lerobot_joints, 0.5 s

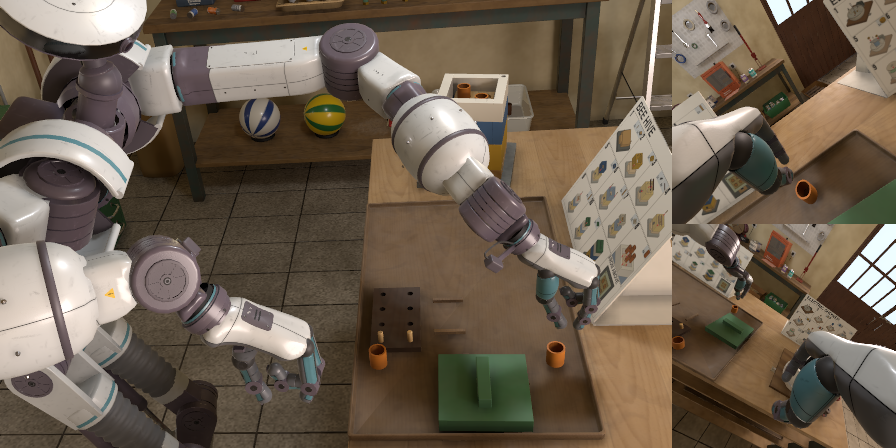R joints 88 122 -63 141 81 -54 37, 396 -500 281, -1 0 -100, 99 -13 -1, 21, tips 21 29 153, 23 86 155, 9 55 93. L joints 114 2 -108 71 56 -53 74, 863 -235 107, 8 -4 -100, -97 22 -9, 0, tips 21 -44 153, 24 -72 155, 9 -54 93. Torso joints 486. Base. Camera 516 -1236 1054, -3 82 -57, 99 -4 -10
{"right_j1.pos": 88.1, "right_j2.pos": 121.8, "right_j3.pos": -62.6, "right_j4.pos": 141.2, "right_j5.pos": 81.5, "right_j6.pos": -53.6, "right_j7.pos": 37.0, "right_grip.pos": 17, "right_thumb_x.pos": 20.8, "right_thumb_y.pos": 29.4, "right_thumb_z.pos": 153.0, "right_index_x.pos": 22.6, "right_index_y.pos": 86.4, "right_index_z.pos": 154.6, "right_middle_x.pos": 8.9, "right_middle_y.pos": 54.8, "right_middle_z.pos": 92.9, "left_j1.pos": 114.2, "left_j2.pos": 2.2, "left_j3.pos": -108.4, "left_j4.pos": 70.5, "left_j5.pos": 56.5, "left_j6.pos": -53.3, "left_j7.pos": 74.3, "left_grip.pos": 0, "left_thumb_x.pos": 21.4, "left_thumb_y.pos": -43.6, "left_thumb_z.pos": 152.9, "left_index_x.pos": 24.0, "left_index_y.pos": -72.3, "left_index_z.pos": 155.0, "left_middle_x.pos": 8.7, "left_middle_y.pos": -54.3, "left_middle_z.pos": 93.1, "t1.pos": 486.2, "forward.pos": 0.0, "left.pos": 0.0, "turn_left.pos": 0.0}

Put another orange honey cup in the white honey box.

{"right_j1.pos": 88.2, "right_j2.pos": 121.8, "right_j3.pos": -62.7, "right_j4.pos": 141.2, "right_j5.pos": 81.5, "right_j6.pos": -53.5, "right_j7.pos": 37.0, "right_grip.pos": 17, "right_thumb_x.pos": 20.9, "right_thumb_y.pos": 29.1, "right_thumb_z.pos": 153.1, "right_index_x.pos": 22.6, "right_index_y.pos": 86.2, "right_index_z.pos": 154.5, "right_middle_x.pos": 8.9, "right_middle_y.pos": 54.9, "right_middle_z.pos": 93.1, "left_j1.pos": 113.0, "left_j2.pos": 1.9, "left_j3.pos": -108.6, "left_j4.pos": 69.9, "left_j5.pos": 54.8, "left_j6.pos": -52.8, "left_j7.pos": 75.2, "left_grip.pos": 0, "left_thumb_x.pos": 21.3, "left_thumb_y.pos": -43.9, "left_thumb_z.pos": 152.9, "left_index_x.pos": 24.0, "left_index_y.pos": -72.2, "left_index_z.pos": 155.0, "left_middle_x.pos": 8.7, "left_middle_y.pos": -53.8, "left_middle_z.pos": 92.5, "t1.pos": 486.3, "forward.pos": 0.2, "left.pos": 0.1, "turn_left.pos": 0.0}
